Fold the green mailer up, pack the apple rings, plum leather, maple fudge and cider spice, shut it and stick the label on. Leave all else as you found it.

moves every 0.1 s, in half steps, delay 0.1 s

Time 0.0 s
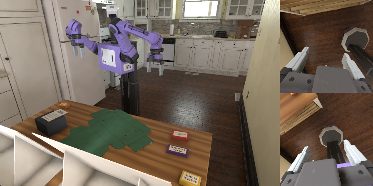C525 R385572593500600500429500571094e352537667 L525591536500600500430500571094e460518587

hold
B500500502
B500500507
B500500515
B500500524
L504500501 B500500532
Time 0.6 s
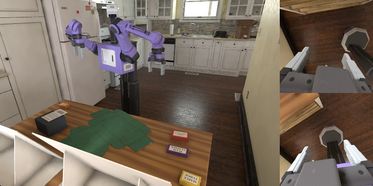C525 R388572590500600500427500568094e352537663 L530590539500600500427500568094e464518587

B500500539
B500500545
R502500500 B500500551
B500500557
L501500502 B500500563
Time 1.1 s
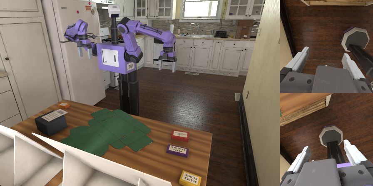C525 R404573580500600500416500554094e355537646 L552590554500600500416500555094e479518590

B500500568
B500500573
R502498501 B500500576
B500500579
B500500582
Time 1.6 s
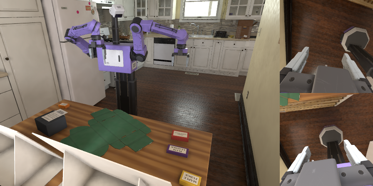C525 R431572570500600500404500529094e367537621 L581591586500600500405500530094e500518601

R500500500 B500500584
L502500501 B500500585
B500500586
B500500586
B500500584
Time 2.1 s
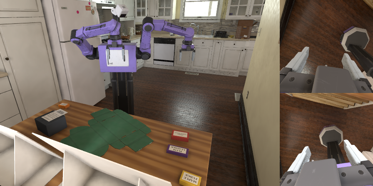C525 R465572568500600500400500498094e388537596 L602591631500600500400500499094e521518619

B500500582
B500500580
B500500577
B500500572
B500500568
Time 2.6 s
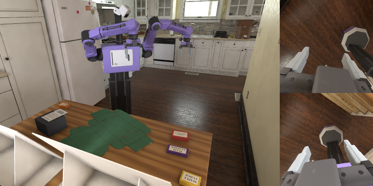C525 R494572576500600500405500469094e413537581 L609591676500600500405500470094e534518641

B500500563
L497498499 B500500558
B500500551
B500500545
R498500498 L500500498 B500500538
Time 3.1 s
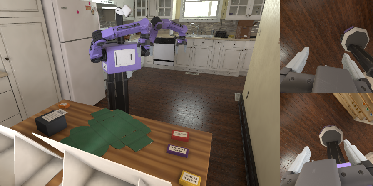C525 R514572587500600500413500450094e433537575 L605591708500600500413500451094e539518659

B500500531
L500500498 B500500523
B500500516
R498500498 L500498496 B500500508
B502500502
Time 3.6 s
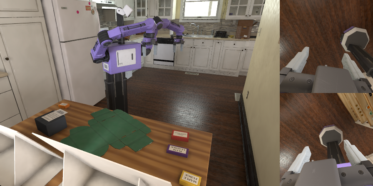C525 R520572592500600500417500444094e441537573 L602591719500600500417500444094e540518665

B509500499
L500500498 B519500499
B529500499
B538500499
B546500499
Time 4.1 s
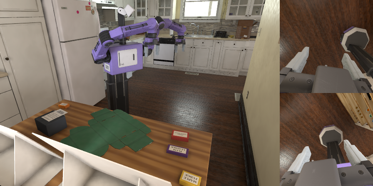C525 R526572583500600500417500444094e447537564 L608590710500600500417500444094e546518656

B553500499
B559500499
B564500498
B567500498
B569500498
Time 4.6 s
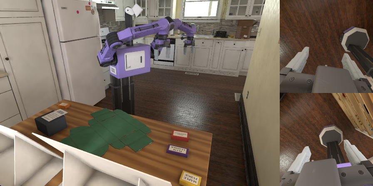C525 R544572556500600500417500444094e464537537 L626591682500600500417500445094e564518629

B570500499
B570500499
B568500498
B564500498
B559500499
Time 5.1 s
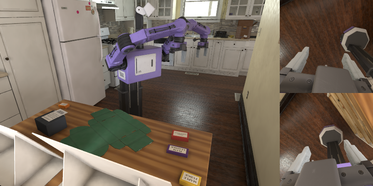C525 R564573525500600500417500445094e484537507 L647591651500600500416500445094e584518598

B554500499
R496498504 B547500499
B539500499
B530500499
B521500499
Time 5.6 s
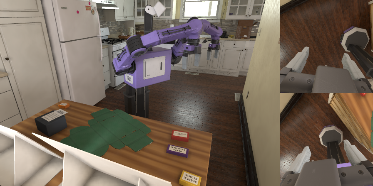C525 R577573504500600500417500445094e496537488 L660591630500600500416500445094e597518578

B511500500
B503500498
B500500492
B499500482
B500500472
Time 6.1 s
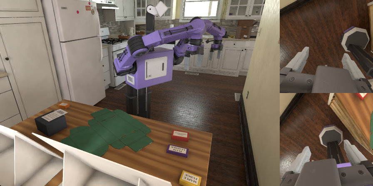C525 R576572502500600500415500447094e495537486 L662591625500600500415500448094e598518574

R499502494 L499500494 B500500463
L499500494 B500500454
L499498496 B500500446
R496498501 B500500439
B500500433
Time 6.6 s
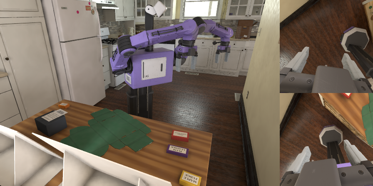C525 R560572491500600500407500463094e478537490 L667591597500600500407500463094e595518558

L499500498 B500500427
R497500499 B500500423
B500500420
B500500419
L498498501 B500500418
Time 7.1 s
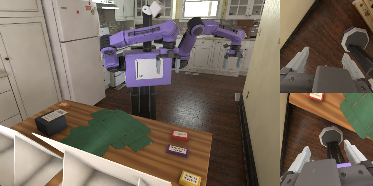C525 R530572481500600500400500491094e452537504 L664591552500600500400500491094e583518536

B500500418
B500500419
B500500422
B500500426
B500500431
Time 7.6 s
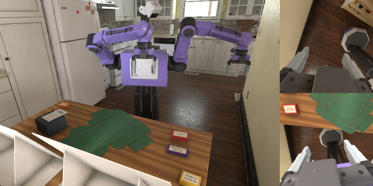C525 R499572480500600500402500520094e431537525 L647590509500600500402500521094e566518517

B500500437
B500500444
B500500451
L502500501 B500500459
R503500499 B500500469
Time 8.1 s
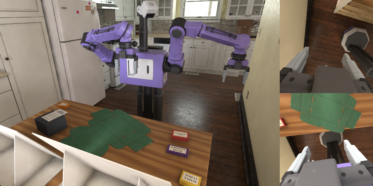C525 R478572485500600500408500539094e420537542 L629590484500600500408500540094e551518508

L503500504 B500500479
B500500488
L503502504
R502500501
L502500501
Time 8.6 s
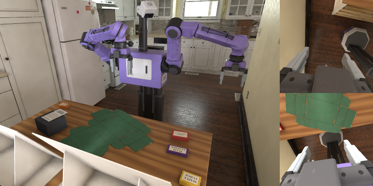C525 R475573486500600500410500543094e418537546 L625591479500600500410500544094e548518506

hold
R500498500
hold
hold
hold
E499500
